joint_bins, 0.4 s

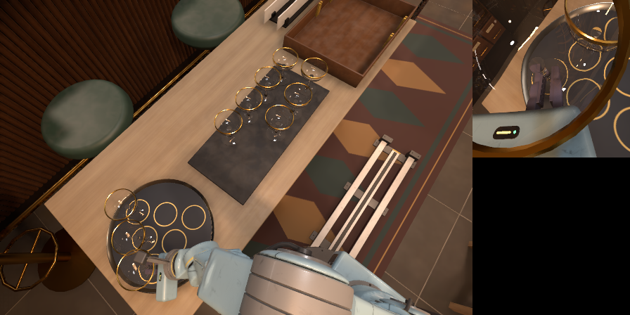R joints -17 38 6 123 142 46 -6, 570 271 69, 62 59 -52, 69 -72 0, 9. Torso joints 493. Base. Camera 393 73 731, 28 -25 -93, -76 -65 -5

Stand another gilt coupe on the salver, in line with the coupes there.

121 135 127 122 136 129 125 0 128 128 128 128
